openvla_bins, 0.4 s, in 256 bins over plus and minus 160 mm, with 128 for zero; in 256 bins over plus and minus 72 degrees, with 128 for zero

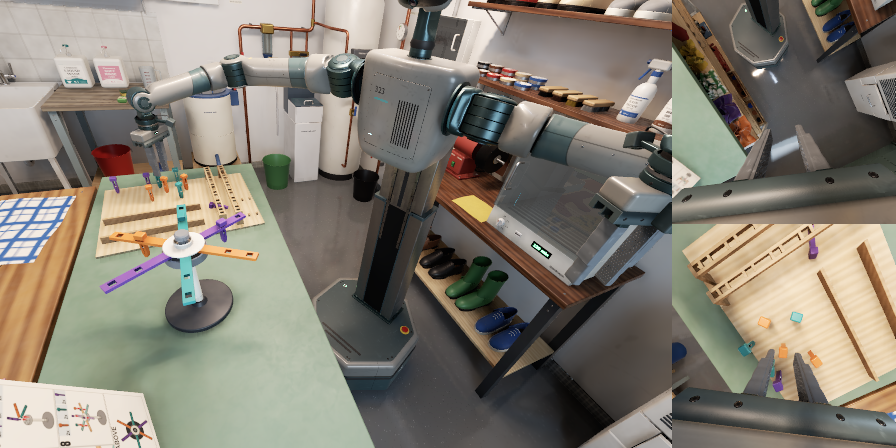R -667 -205 1162, -9 79 61, -23 58 -78, 35. L 411 82 491, -9 79 61, 99 4 9, 44. Base. Camera 1595, 10 -79 -60

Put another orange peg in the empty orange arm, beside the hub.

126 142 140 128 122 124 70 128 128 128 128 128 128 87 128 128 128
